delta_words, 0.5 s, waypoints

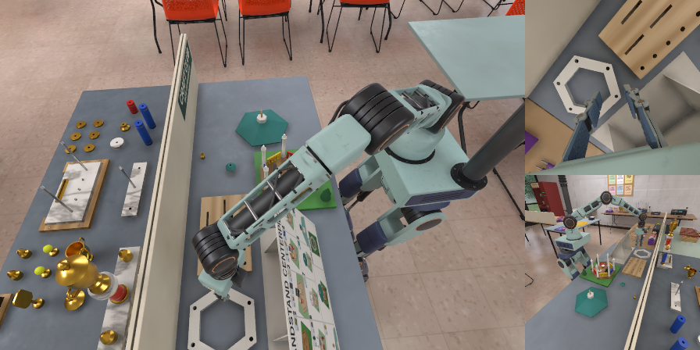R -102 757 187, -3 100 3, 45 -1 89, 46. Base. Camera 1659, -2 82 58, 100 2 0

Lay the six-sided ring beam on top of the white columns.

R right 3 down 117 near 3 tipnear 2 ccw 1 tipright 2 close 1 B500500500
